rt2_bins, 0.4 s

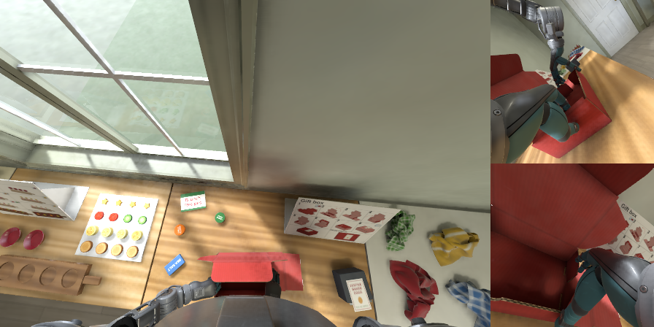R -27 -98 72, 3 1 -100, 97 -24 3, 96, tips 14 -9 123, 23 122 116, 2 104 125, -12 97 121. L -15 138 57, 21 -27 -94, -4 96 -28, 0, tips 16 -40 122, 19 -58 123, 6 -44 64, -10 -41 58. Base. Head 0 69. Camera 216 0 964, 36 0 -93, 0 -100 0

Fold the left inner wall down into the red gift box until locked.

0 128 128 128 128 128 128 11 128 128 128 128 128 128 128 128 128 128 128 128 127 128 120 129 127 130 255 128 129 129 128 128 128 128 127 128 128 128 127 128 128 128 128 128
